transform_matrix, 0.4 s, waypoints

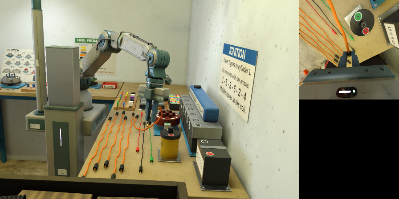R -428 -449 174, -13 7 -99, -45 -89 0, 14. Base. Camera -1422 -523 512, 96 8 -26, 9 -99 4
matrix: 0.883 -0.450 -0.130 -0.428 -0.445 -0.893 0.070 -0.449 -0.148 -0.004 -0.989 0.174; gripper: 0.014
base: 0.000 0.000 0.000

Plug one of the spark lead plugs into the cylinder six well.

matrix: 0.732 -0.664 0.153 -0.351 -0.649 -0.747 -0.140 -0.524 0.207 0.004 -0.978 0.206; gripper: 0.000
